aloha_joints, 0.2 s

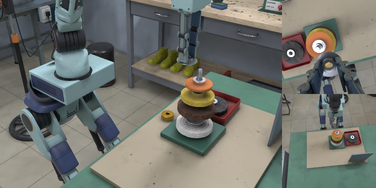R joints 27 26 40 67 -16 93 10, 544 -14 288, 0 1 -100, -1 -100 -1, 29. Torso joints 288. Base. Camera 922 -691 630, -53 67 -53, 78 62 0
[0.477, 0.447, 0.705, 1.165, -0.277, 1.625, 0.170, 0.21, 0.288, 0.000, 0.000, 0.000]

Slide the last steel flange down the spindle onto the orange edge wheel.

[0.386, 0.529, 0.689, 1.020, -0.324, 1.688, 0.201, 0.00, 0.288, 0.000, 0.000, 0.000]
